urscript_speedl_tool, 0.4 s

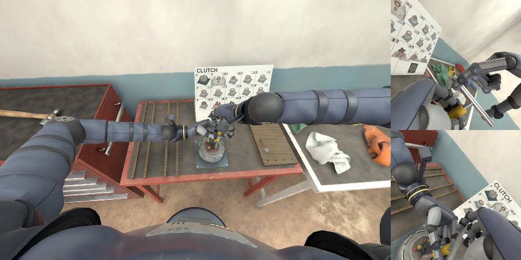R 95 427 310, 0 100 1, -49 0 87, 47, tips 7 5 123, 15 89 124, 6 44 74, -10 41 66, -22 39 60. L 101 468 306, 83 0 -55, -55 0 -83, 5, tips 16 -38 125, 22 -58 126, 4 -57 125, -9 -31 82, -21 -39 60. Base. Camera 1471, 0 82 58, 100 0 0

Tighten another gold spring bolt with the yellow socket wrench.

speedl(in_tool([-0.002, 0.000, 0.002, 0.01, 0.00, 0.30]), a=5) # right
rq_move(140) # right
set_thumb([0.003, 0.000, -0.001]) # right
set_index([0.000, 0.000, 0.000]) # right
set_middle([0.000, 0.000, 0.000]) # right
set_ring([0.000, 0.000, 0.000]) # right
set_little([0.000, 0.000, 0.000]) # right
speedl(in_tool([0.000, 0.000, 0.000, 0.00, 0.00, 0.00]), a=5) # left
rq_move(255) # left
set_thumb([-0.001, -0.003, -0.005]) # left
set_index([-0.004, -0.003, 0.002]) # left
set_middle([0.000, 0.000, 0.000]) # left
set_ring([0.000, 0.000, 0.000]) # left
set_little([0.000, 0.000, 0.000]) # left
set_base([0.000, 0.000, 0.000])
